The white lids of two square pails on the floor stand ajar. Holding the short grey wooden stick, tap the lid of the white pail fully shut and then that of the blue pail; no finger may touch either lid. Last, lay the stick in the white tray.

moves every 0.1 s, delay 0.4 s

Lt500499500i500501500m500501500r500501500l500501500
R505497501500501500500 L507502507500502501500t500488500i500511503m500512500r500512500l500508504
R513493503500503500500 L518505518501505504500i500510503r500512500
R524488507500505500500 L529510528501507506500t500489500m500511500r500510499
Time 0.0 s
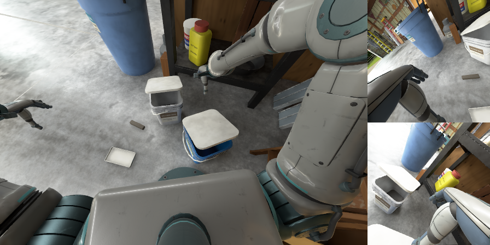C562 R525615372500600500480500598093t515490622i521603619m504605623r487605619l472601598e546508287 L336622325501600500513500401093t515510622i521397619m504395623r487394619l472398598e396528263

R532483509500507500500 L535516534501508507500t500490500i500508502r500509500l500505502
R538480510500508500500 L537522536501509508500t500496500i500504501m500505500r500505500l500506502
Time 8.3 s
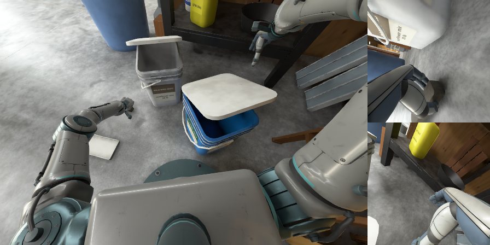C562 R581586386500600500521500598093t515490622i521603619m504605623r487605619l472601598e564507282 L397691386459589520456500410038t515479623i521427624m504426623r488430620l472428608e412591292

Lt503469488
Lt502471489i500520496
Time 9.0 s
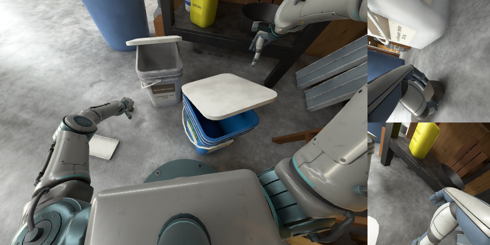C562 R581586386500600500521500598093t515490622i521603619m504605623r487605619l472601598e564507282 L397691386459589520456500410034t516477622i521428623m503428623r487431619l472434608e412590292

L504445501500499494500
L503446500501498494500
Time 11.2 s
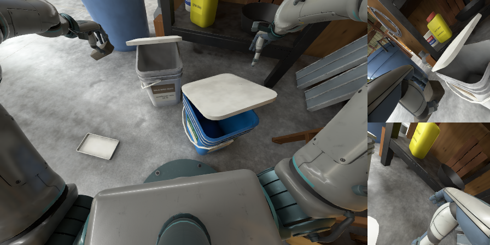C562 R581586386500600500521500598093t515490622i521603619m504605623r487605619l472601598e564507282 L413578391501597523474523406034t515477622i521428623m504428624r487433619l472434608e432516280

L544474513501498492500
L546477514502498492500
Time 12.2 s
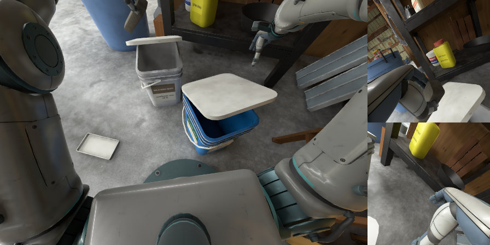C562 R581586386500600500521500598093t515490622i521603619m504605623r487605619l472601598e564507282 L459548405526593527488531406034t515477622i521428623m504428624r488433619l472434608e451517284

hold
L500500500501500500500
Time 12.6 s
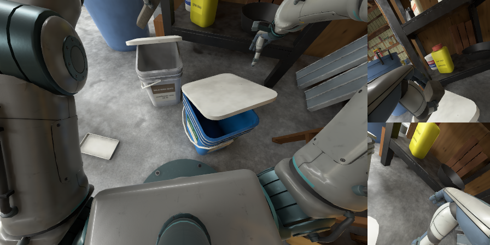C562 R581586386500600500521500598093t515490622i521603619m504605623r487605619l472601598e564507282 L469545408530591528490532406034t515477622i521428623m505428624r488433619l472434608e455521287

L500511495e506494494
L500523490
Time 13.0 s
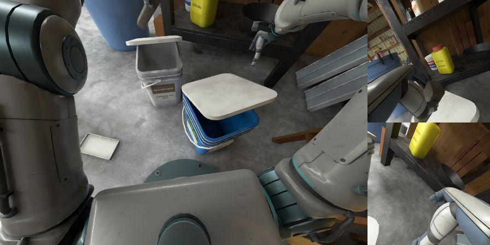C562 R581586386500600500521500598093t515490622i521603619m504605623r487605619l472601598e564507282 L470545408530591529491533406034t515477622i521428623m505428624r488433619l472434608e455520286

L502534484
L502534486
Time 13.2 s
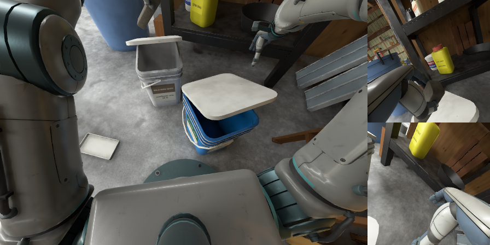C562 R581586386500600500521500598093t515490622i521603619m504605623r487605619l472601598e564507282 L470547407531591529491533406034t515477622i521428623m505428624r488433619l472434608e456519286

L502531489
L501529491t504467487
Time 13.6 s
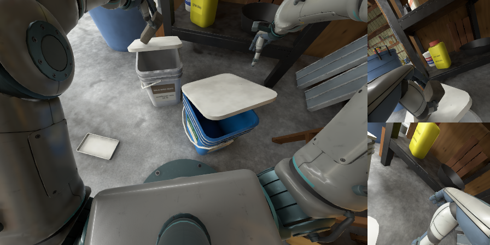C562 R581586386500600500521500598093t515490622i521603619m504605623r487605619l472601598e564507282 L470561401530591528491532406034t515477622i521428623m505428624r488433619l472434608e456514280

L500523496e489502503
L499519497
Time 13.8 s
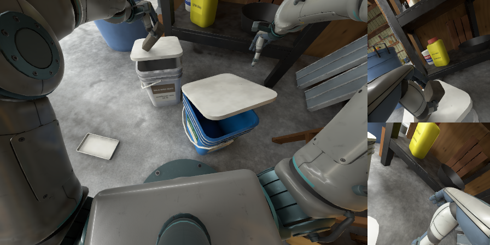C562 R581586386500600500521500598093t515490622i521603619m504605623r487605619l472601598e564507282 L471569398530591528490532406034t515477622i521428623m505428624r488433619l472434608e454513279

L500511498
hold
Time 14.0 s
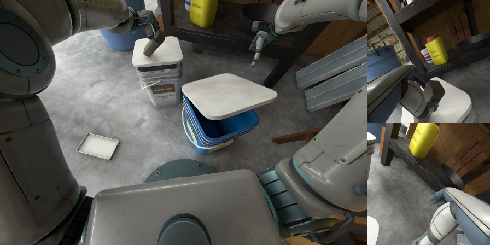C562 R581586386500600500521500598093t515490622i521603619m504605623r487605619l472601598e564507282 L471574397530591528490532406034t515477622i521428623m505428624r488433619l472434608e452513279

Lr500499501
hold
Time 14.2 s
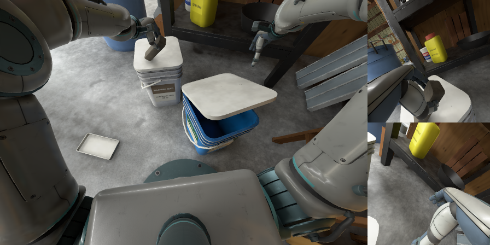C562 R581586386500600500521500598093t515490622i521603619m504605623r487605619l472601598e564507282 L471580395530591528490532406034t515477622i521428623m505428624r488433619l472434608e448514280

L499503500499499499500
Le488502501
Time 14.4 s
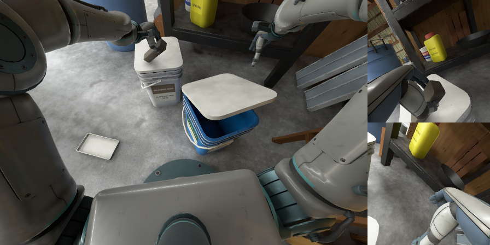C562 R581586386500600500521500598093t515490622i521603619m504605623r487605619l472601598e564507282 L471581395530591529490533406034t515477622i522428623m505428624r488433619l472434608e448514280

Le478503502
Le477503502
L499502500e482504502
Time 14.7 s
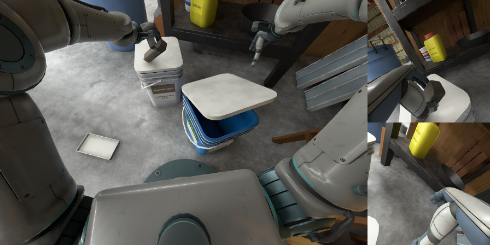C562 R581586386500600500521500598093t515490622i521603619m504605623r487605619l472601598e564507282 L471582395529591529490533406034t515477622i522428623m505428624r488432619l472434608e448514280

Lt505467486m499515494r500501500e484504502
L499502501
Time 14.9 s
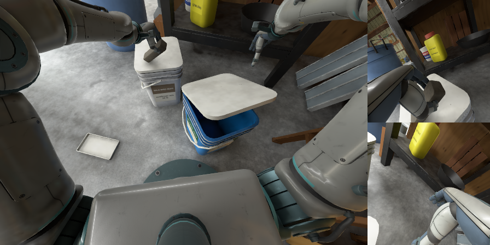C562 R581586386500600500521500598093t515490622i521603619m504605623r487605619l472601598e564507282 L471582395529591529490533406034t515477622i522428623m505428624r488432619l472434608e443514280

Le488504502
hold
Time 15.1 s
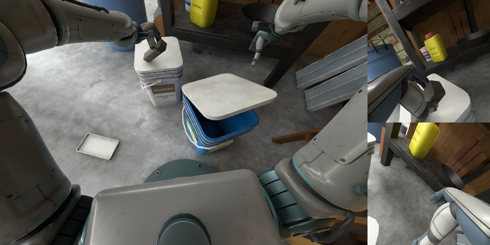C562 R581586386500600500521500598093t515490622i521603619m504605623r487605619l472601598e564507282 L471582395529591529490533406034t515477622i522428623m505428624r488432619l472434608e441514280

Le488504501
hold
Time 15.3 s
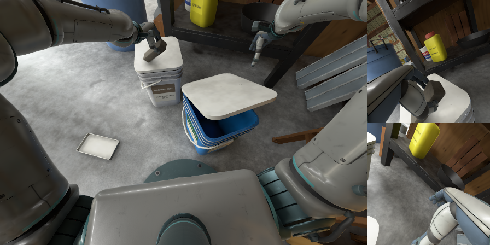C562 R581586386500600500521500598093t515490622i521603619m504605623r487605619l472601598e564507282 L471582395529591529490532406034t515477622i522429623m504428623r488432619l472434608e438515280

L499502500e490504501
L499502500500500499500e490505501
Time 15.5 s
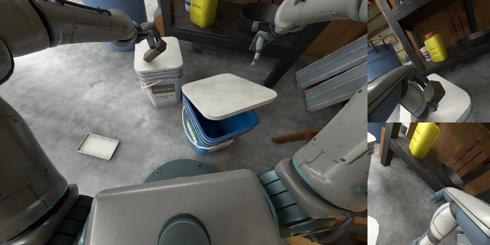C562 R581586386500600500521500598093t515490622i521603619m504605623r487605619l472601598e564507282 L471582395529591528490532406034t515477622i522429623m504428623r488433619l472434608e436516281

Le491504501
Lm501514495r500499501
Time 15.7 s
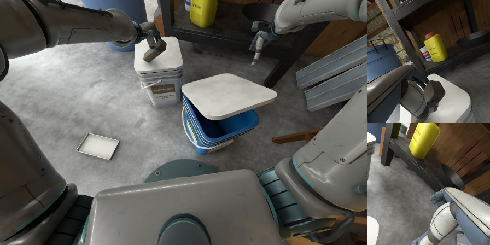C562 R581586386500600500521500598093t515490622i521603619m504605623r487605619l472601598e564507282 L471582395529591528490532406034t515477622i521429623m504428623r488433619l472434608e434516281

Le492504501
hold
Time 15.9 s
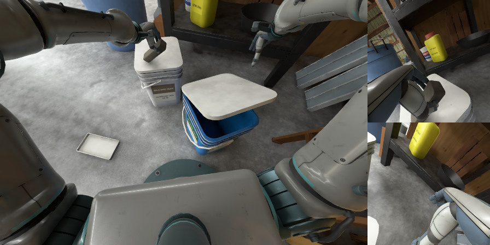C562 R581586386500600500521500598093t515490622i521603619m504605623r487605619l472601598e564507282 L471582395530591529490533406034t515477622i521428623m503428623r488433619l472434608e431517281

Le491505501
Le489506502
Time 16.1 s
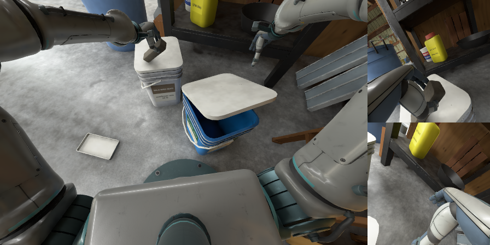C562 R581586386500600500521500598093t515490622i521603619m504605623r487605619l472601598e564507282 L471582395530591529490533406034t515477622i521428623m504428623r488433619l472434608e430518281

Lt505466487r500501500e489506502
Lr500504499e489506501
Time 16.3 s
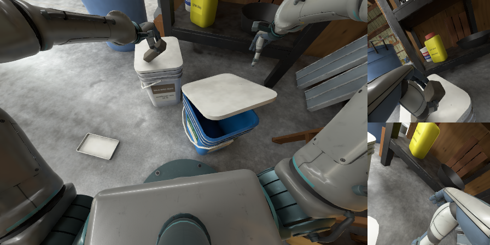C562 R581586386500600500521500598093t515490622i521603619m504605623r487605619l472601598e564507282 L471582395530591529490533406034t515477622i522428623m504428623r488433619l472434608e429518281

L500498500499500499500e489507501
L501486499497499499500e490504498
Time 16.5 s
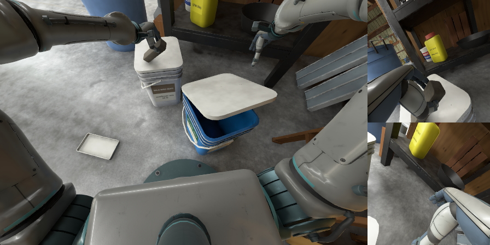C562 R581586386500600500521500598093t515490622i521603619m504605623r487605619l472601598e564507282 L471582395530591529490533406034t516477622i522429623m504428623r487430620l472434608e426519282

L505472496495498498500e495498495
L517466489491496497500e506491494
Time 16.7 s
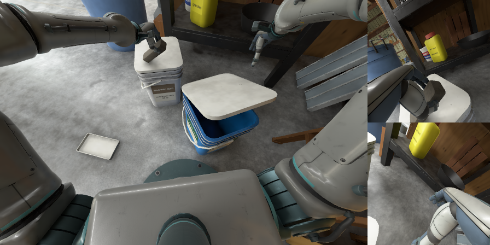C562 R581586386500600500521500598093t515490622i521603619m504605623r487605619l472601598e564507282 L471582395530591529490533406034t516477622i521429623m504429623r487430620l472434608e425520282

L529470483487495496500t502466486r500501500
L537479479485495496500
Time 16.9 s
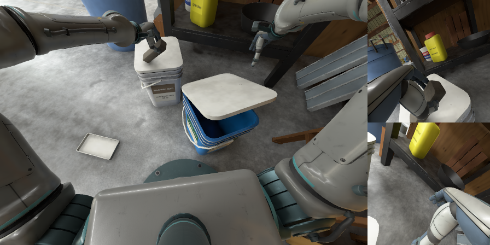C562 R581586386500600500521500598093t515490622i521603619m504605623r487605619l472601598e564507282 L471580395530591527491531405034t517478622i521429623m504429623r487432619l472434608e422522282

L540485476483494495500
L539489476483494495500
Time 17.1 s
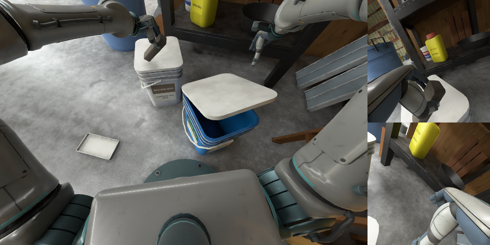C562 R581585386500600500521500598093t515490622i521603619m504605623r487605619l472601598e564507282 L473574394531592524493527404034t517478622i521429623m504429623r487433619l472434608e422521281

L540489476483494495500
L538490477483494496500
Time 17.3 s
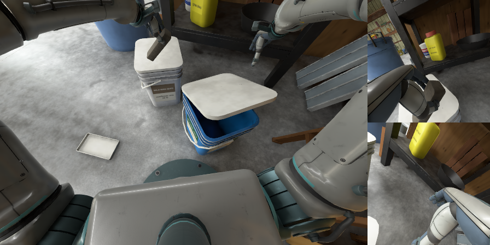C562 R581585386500600500521500598093t515490622i521603619m504605623r487605619l472601598e564507282 L480569389533593516498517402034t517478622i521429623m504429623r487433619l472434608e425518280

L539489476483494495500
L538490477483494495500
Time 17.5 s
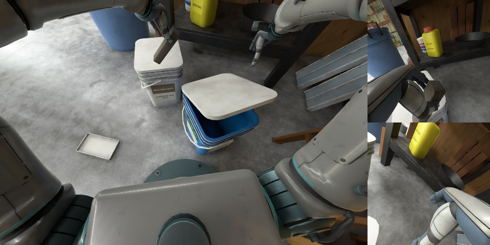C562 R581585386500600500521500598093t515490622i521603619m504605623r487605619l472601598e564507282 L489566384536593505504504400034t517478622i521429623m504429623r487432619l472434608e431516279

L539490476483494495500t501466486r501502500
L537491476483495495500
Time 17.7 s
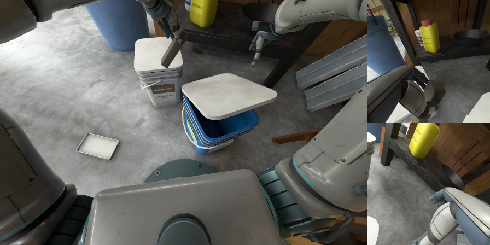C562 R581585386500600500521500598093t515490622i521603619m504605623r487605619l472601598e564507282 L497564378539592495508492401034t517478622i521429623m504429623r487432619l472434608e436514279

L539490475483495495500e521507508
L539493475483494496500e519510509
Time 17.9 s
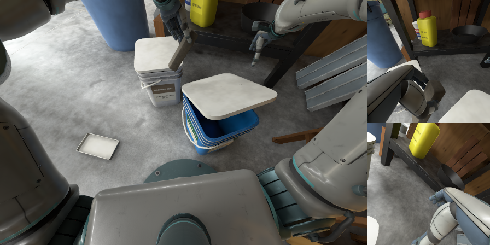C562 R581585386500600500521500598093t515490622i521603619m504605623r487605619l472601598e564507282 L506561372543589486513479403034t517478622i521429623m504429623r487432619l472434608e442514280

L537499475484494496500
L531511474488496496500
